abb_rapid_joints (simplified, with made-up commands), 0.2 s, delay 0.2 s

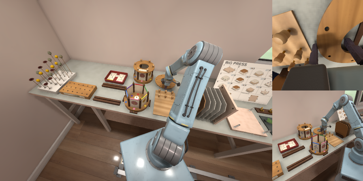R joints 47 43 21 105 -36 42 -81, 491 -272 825, 0 0 -100, 86 -52 0, 64. Torso joints 472. Base. Head -18 49. Camera 14 161 1457, 63 -20 -75, -31 -95 0
MoveAbsJ [47.3,43.1,21.3,104.8,-35.5,42.4,-81.2], v10, fine, tool0;
g_MoveTo 64.4;
Set_torso [472.3];
Set_base [0.0,0.0,0.0];
Set_head [-17.8,48.7];

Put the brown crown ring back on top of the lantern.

MoveAbsJ [47.2,43.3,21.3,104.7,-35.7,42.2,-81.4], v10, fine, tool0;
g_MoveTo 24.4;
Set_base [0.0,0.1,0.0];
